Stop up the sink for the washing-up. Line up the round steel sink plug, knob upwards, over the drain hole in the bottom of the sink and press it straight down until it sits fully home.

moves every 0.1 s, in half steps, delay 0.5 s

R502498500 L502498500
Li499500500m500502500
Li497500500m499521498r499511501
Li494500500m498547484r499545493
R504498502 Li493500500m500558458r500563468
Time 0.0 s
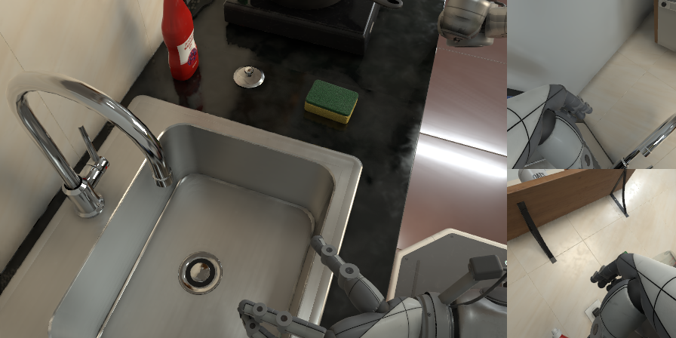C558 R538600425403517481477471593104t509490633i525612635m507613635r489613631e628666454 L510619290428519567569508572104t509510633i525388635m507387635r489387631e583560213

Lm501542454r501554444
Li497500500m502518466r502525449
hold
Lm500502493
Lm500500495r500500498
L504496502
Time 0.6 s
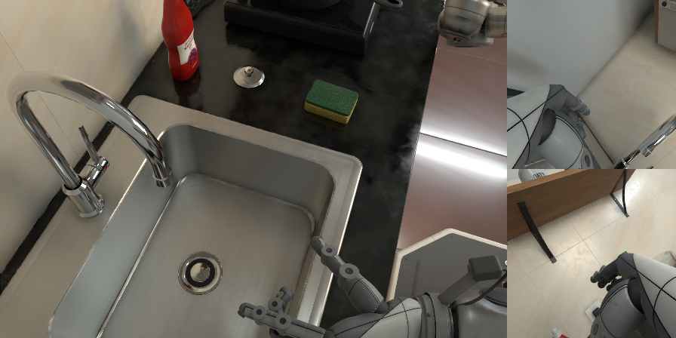C558 R538600425403517481477471593104t509490633i525612635m507613635r489613631e628666454 L510619290428519567569508572075t509510633i517388635m506449598r488451600e583560213

L504494502502502502500
L502488502504504502500
L500482502506506502500e512498492
L500476504508508504500e514498490
L500472508510512506500e516504486
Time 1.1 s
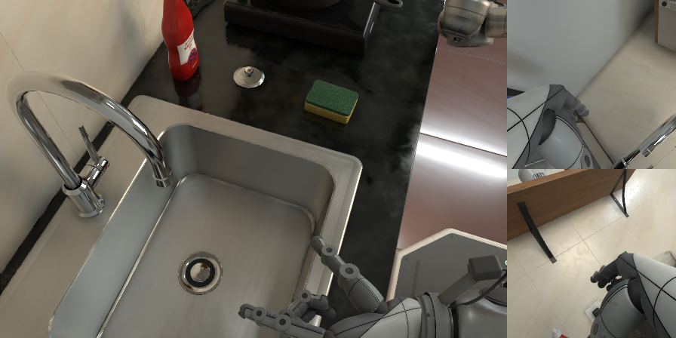C558 R538600425403517481477471593104t509490633i525612635m507613635r489613631e628666454 L510619290428519567569508572073t509510633i516388634m506453580r489456572e583560213

L502470508512514506500e519510477
L502468508514518506500e523514473
L504466510516520506500e525520471
L506468514514522506500e525528469
L511470518514526504500e525534467
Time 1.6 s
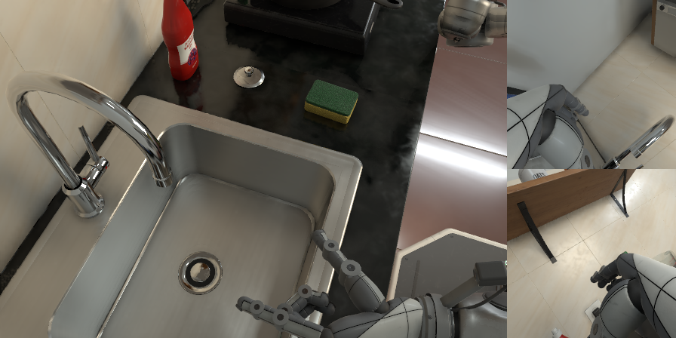C558 R538600425403517481477471593104t509490633i525612635m507613635r489613631e628666454 L510615291432512573573505568074t509510633i516388634m506453580r489456572e586561210

L513474522512528504500e521542465
L515480526512530502500e515550468
L515488530510532500500e509558470
L517496536506534500500e501566474
L517506542502534498500e491572480
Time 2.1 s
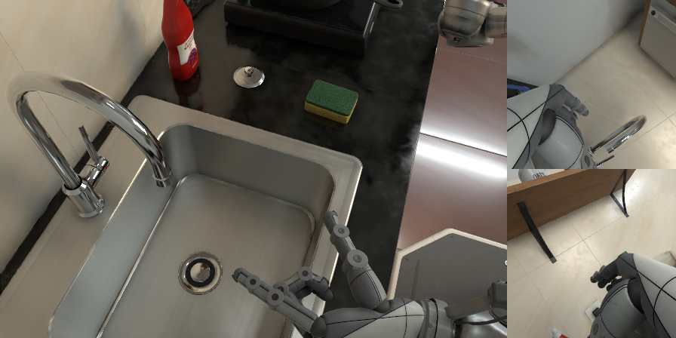C558 R538600425403517481477471593104t509490633i525612635m507613635r489613631e628666454 L511607295447499585585500553074t509510633i516388634m506453580r489456572e593568202

L517514552498536496500e480574487
L516524560494536494500e466574499
L514532566490534494500e456572507
L512538574486534494500e446568516
L510542580480532495500e439560524
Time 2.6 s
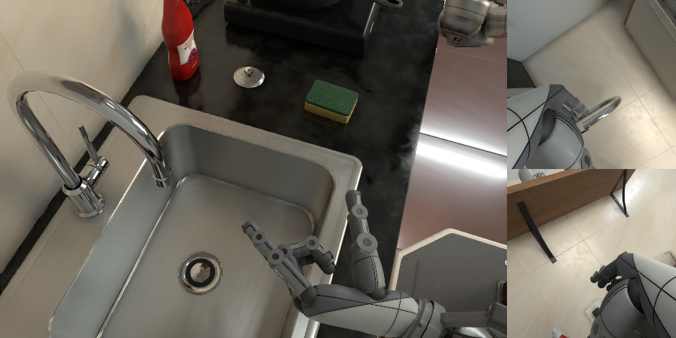C558 R538600425403517481477471593104t509490633i525612635m507613635r489613631e628666454 L516604304473492596596497527074t509510633i516388634m506453580r489456572e595583195

L508546582476528495500e431552538
Re502502500 L506548584472526495500e425540546
Re502502500 L502548584468522497500e424528554
L498546582466518499500e422518560
L490542578464514503500e424508564
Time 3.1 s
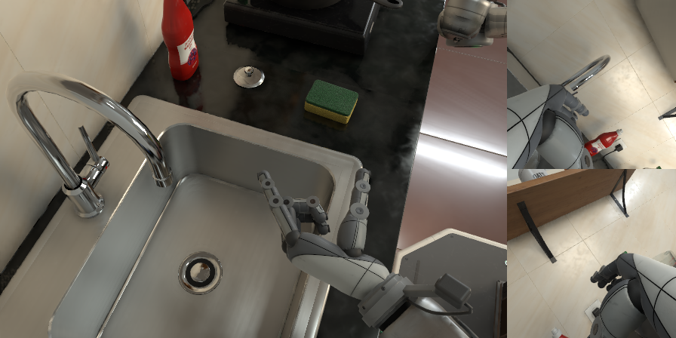C558 R538600425403517481477471593104t509490633i525612635m507613635r489613631e628666454 L519614322503502600600493497074t509510633i516388634m506453580r489456572e583600197

L490538572462510505500e428498568
L486532566464506507500e432486572
L482524561466502509500e436478572
L480516555466500511500e444476572
L477510547468496513500e452468569
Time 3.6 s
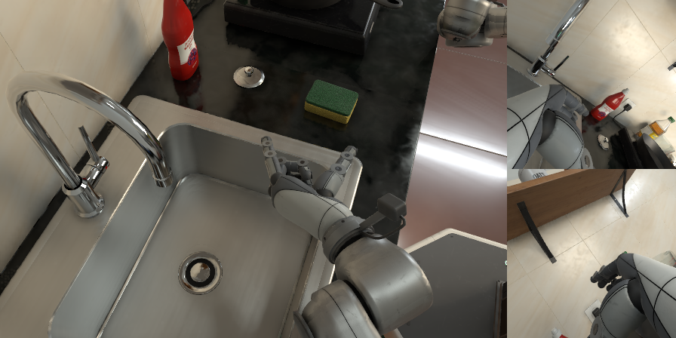C558 R538600425403517481477471593104t509490633i525612635m507613635r489613631e628666454 L520628343522528593597488481074t509510633i516388634m506453580r489456572e563608211

L477504539472494515500e460468563
L477498533476494515500e468474555
L479494529480494513500e473470549
L483496523484494510500e479474543
L487492518488494510500e483478538
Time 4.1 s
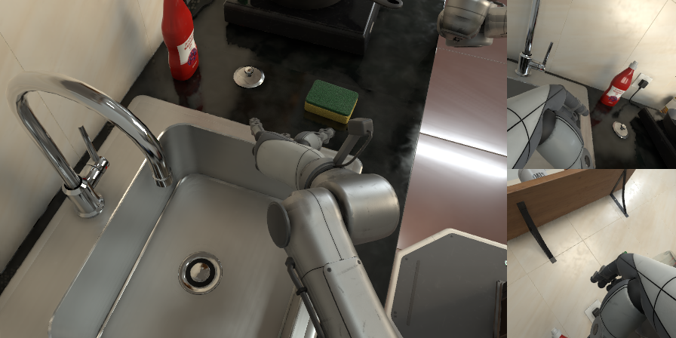C558 R538600425403517481477471593104t509490633i525612635m507613635r489613631e628666454 L514636358521556580598490482074t509510633i516388634m506453580r489456572e549602229

L490492510490494508500
L494494506
hold
L500498500498500502500
hold
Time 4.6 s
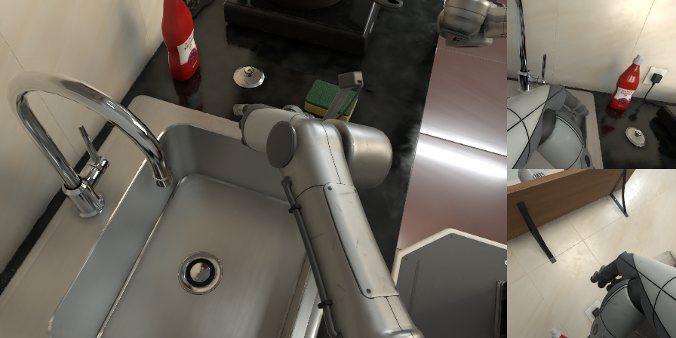C558 R538600425403517481477471593104t509490633i525612635m507613635r489613631e628666454 L508636365510570571599498488074t509510633i516388634m506453580r489456572e543595240

L504498500500500500500
hold
hold
hold
hold
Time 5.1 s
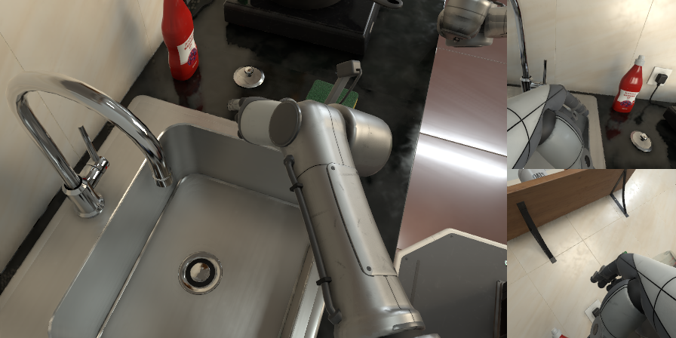C558 R538600425403517481477471593104t509490633i525612635m507613635r489613631e628666454 L506636366507572569599500489074t509510633i516388634m506453580r489456572e542594242

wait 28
L500504516t501495501i500507501
L497510532498498500500t501492501i500511501
L493518548t502489501i500512501
L492520556496496502500t502489500i500511500
L492522560496494502500t502491500i500510500
L492520560496494502500t502491500i500511500
L492520560496494500500t502491500i500511500
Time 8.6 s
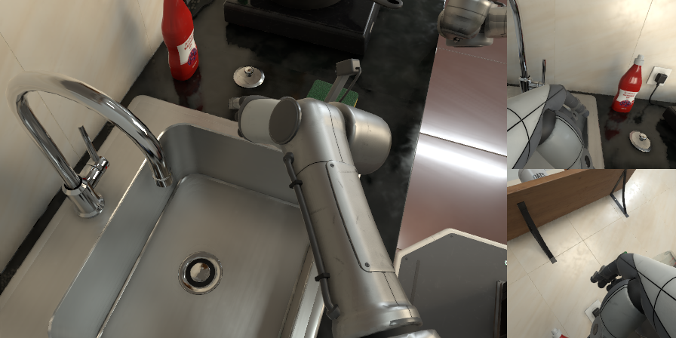C558 R538600425403517481477471593104t509490633i525612635m507613635r489613631e628666454 L506637369507572569599499490065t509506634i516395635m506453580r489456572e540595246

L490520560494494500500t502490500i500511500
L490520560494494500500t502491500i500511500
L492520558496494502500t502491500i500505500
L494522558496496502500t501492500i500505500
L494524554496496502500t499503500i500502500
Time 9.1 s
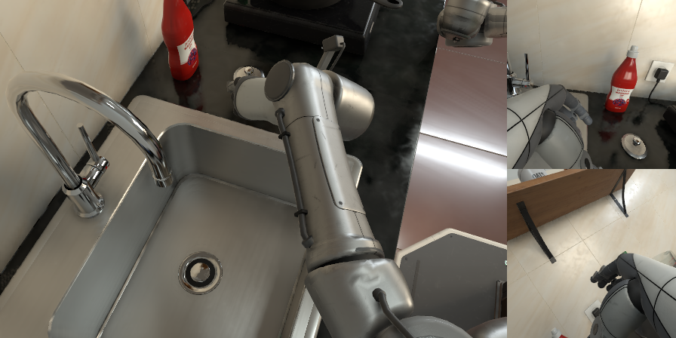C558 R538600425403517481477471593104t509490633i525612635m507613635r489613631e628666454 L503643384505575566600499494041t512490634i516412636m506453580r489456572e535599262

L493522548496496502500t500495499i501512498m500500499r500500498
L495520542498496500500t500500499i500501500m500500501r500500499
L497518534t501495500m500500501
L499518526500498502500t500494500i500502500m500501500
L500514516t501486498i501514497m500500496r500500497
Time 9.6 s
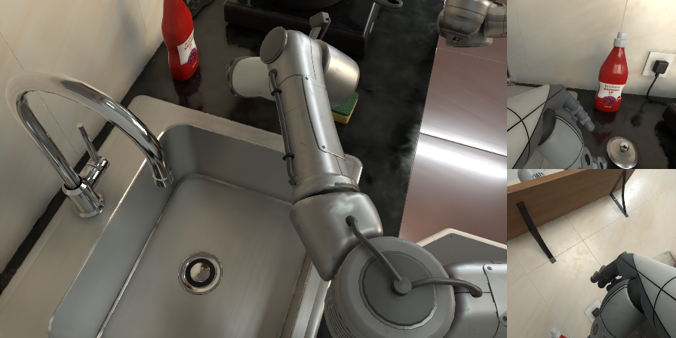C558 R538600425403517481477471593104t509490633i525612635m507613635r489613631e628666454 L500650400502578563600500498025t514479634i517422636m507453580r489456572e533602281

L500510512t500500501i499498500m500500499r500500501
L500506504t499503501m500500501
hold
hold
L502496498
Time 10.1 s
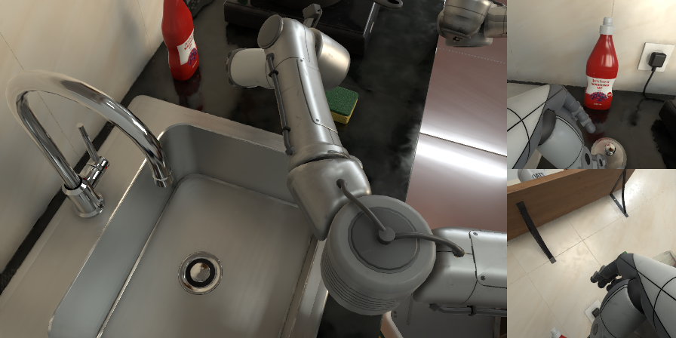C558 R538600425403517481477471593104t509490633i525612635m507613635r489613631e628666454 L499655409500579562600500500014t515472634i517430635m507453579r489456570e533605291

hold
hold
L504496498
hold
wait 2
L500504506
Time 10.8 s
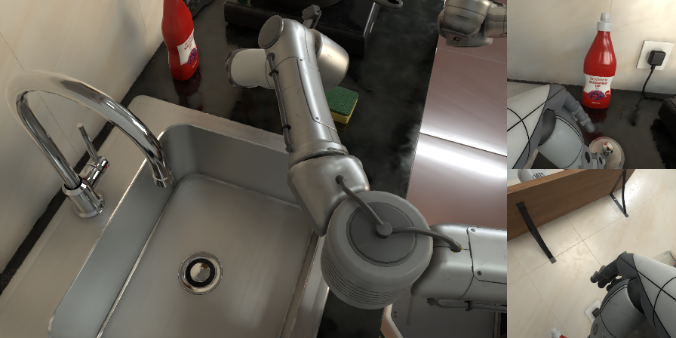C558 R538600425403517481477471593104t509490633i525612635m507613635r489613631e628666454 L499656409500579562600500500020t514475635i516423635m507453580r489456572e533606292

L498512516
L499522522
L497528522
L498528516
L500524510500500500500t500497500i500502500
L502518506t500496500
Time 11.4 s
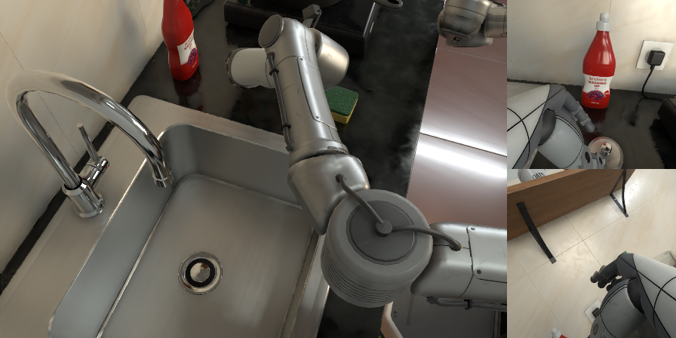C558 R538600425403517481477471593104t509490633i525612635m507613635r489613631e628666454 L499657411500579562600500500020t514475635i516423635m507453580r489456572e533607294

L504512504t501491498i501506499m500500499r500500498
L502506500t500499500i500502500m500499500r501500500
hold
Lr500500501
Lt500499500i500501500m500500501
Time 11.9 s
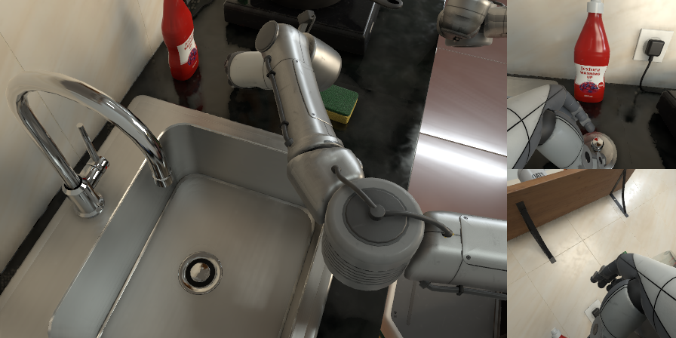C558 R538600425403517481477471593104t509490633i525612635m507613635r489613631e628666454 L498664416500579562600500500017t515473635i516424635m507453580r489456572e534611299

Lt501495500i500505500
Lt501494500
Lt501495500i500505500
Lt501495500i500505500
Lt500498500i500505500
Lt500495498i500505498m500500499r500500499
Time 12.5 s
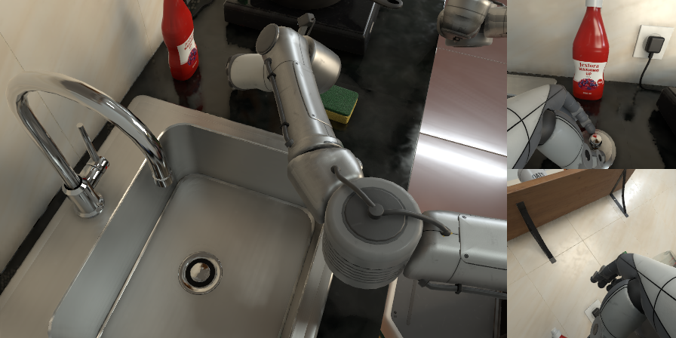C558 R538600425403517481477471593104t509490633i525612635m507613635r489613631e628666454 L498665416500579562600500500013t515469634i517427635m507453580r489456572e534611299

Lt501490497i502510497m500500497r500500497
Lt501484495i502513495m500500496
Lt501485495r500500497
Lt501485496i502514496m500500497r500500497
Lt501486496m500500497r500500497
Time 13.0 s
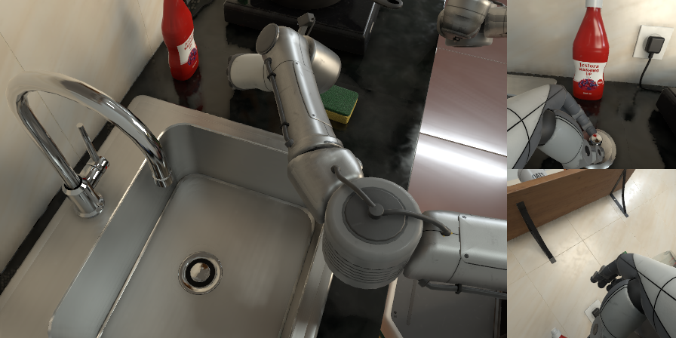C558 R538600425403517481477471593104t509490633i525612635m507613635r489613631e628666454 L498665416500579562600500500007t516466635i516432636m507453580r489456571e534611299

Lt501486496m500500497r500500497
L502494498t501486495m500500497r500499497
L502478496t501486495m500500497r500499497
L500458488500498500500t501486495m500500497r500499497
L495438466500494500500t501486496m500500497r500499497
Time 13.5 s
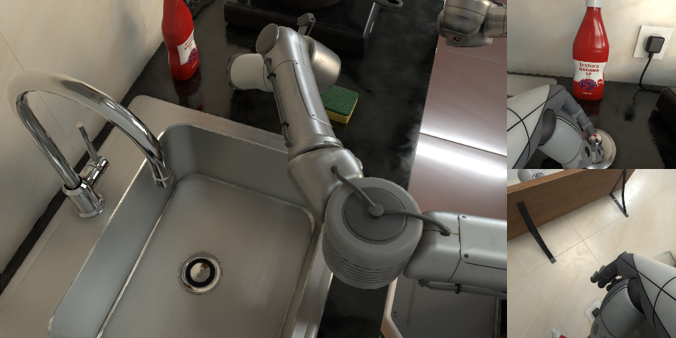C558 R538600425403517481477471593104t509490633i525612635m507613635r489613631e628666454 L498665416500579562600500500005t516464634i517433635m507453575r489456566e534611299

L490430442500488500500t501486496i502514495m500500497
L484438418500478500500t501486496m500499497r500499499
L481456404500468500500t501486496r500499499
L481474402500464500500t501486496
L481486406498462500500t501486496
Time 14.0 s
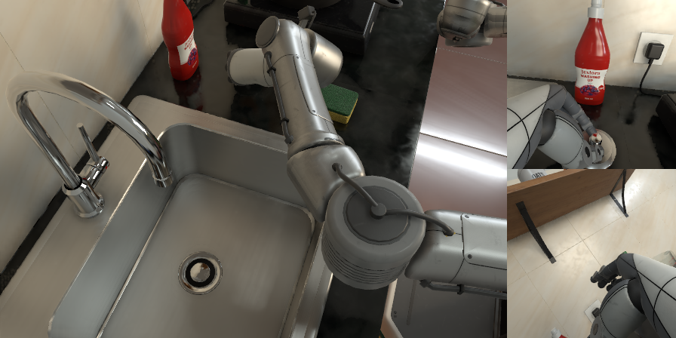C558 R538600425403517481477471593104t509490633i525612635m507613635r489613631e628666454 L497658413499579562600500502005t516464634i517433636m507452571r489455562e534607296

L483496412498460498500t501485496
L484502418498460498500t501485496
L486506422498460500500t501485496
L486510424498460500500t501486495
L486512426500460500500t501486495
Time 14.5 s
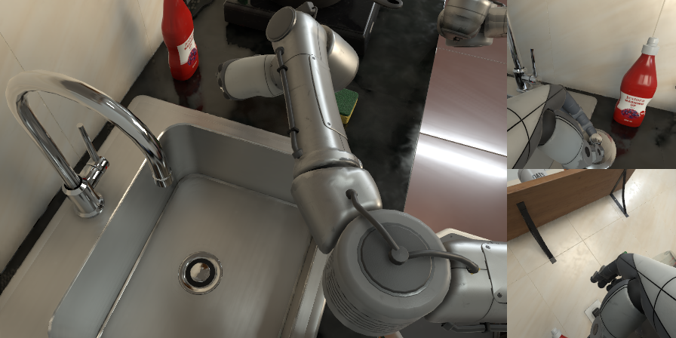C558 R538600425403517481477471593104t509490633i525612635m507613635r489613631e628666454 L492648390482578559596500529006t516464634i517433635m507452568r489454560e533599281

L486516428500460500500t501486495
L486520428498460500500t500486496
L486524428498460500500t500486496
L486526428498458500500t500486496
L486528430498458500500t500485496
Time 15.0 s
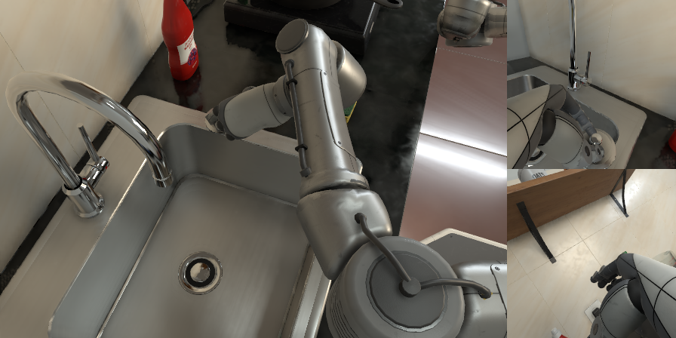C558 R538600425403517481477471593104t509490633i525612635m507613635r489613631e628666454 L486649370463579550580499560006t516464634i517433635m507452568r489454560e533598275

L486534428498460500500t500485496e498512502
L486540426498460500500t500485496e500500504
L484548424500460500500t500485495e498498506
L484554424500462500500t500485495e498508504
L484566424500464500500t500485495e500528498
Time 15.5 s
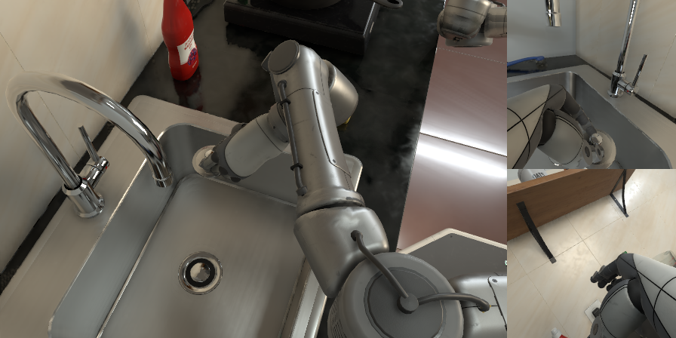C558 R538600425403517481477471593104t509490633i525612635m507613635r489613631e628666454 L482656351448579533553500585006t516464634i517433635m507452568r489454560e533601273

L484576430498470500500t500486496
L488578444498482500500t500486496
L495572462t500486496
L499554480t500486495
L502536492t500486495
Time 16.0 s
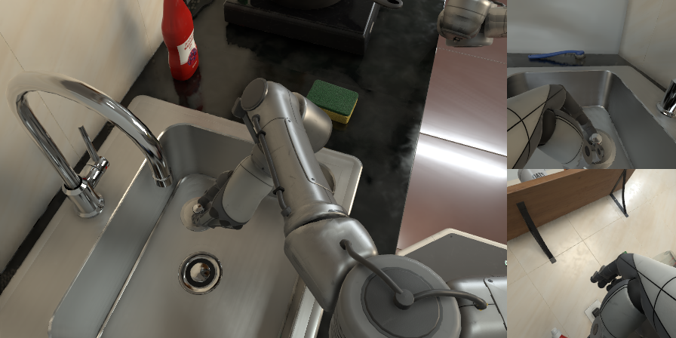C558 R538600425403517481477471593104t509490633i525612635m507613635r489613631e628666454 L477670330440579514522500598005t516464634i517433635m507452568r489454560e533603272

L502516498t500486495
Lt500486496
L502498500t500486496
Lt500486496
Lt500485496
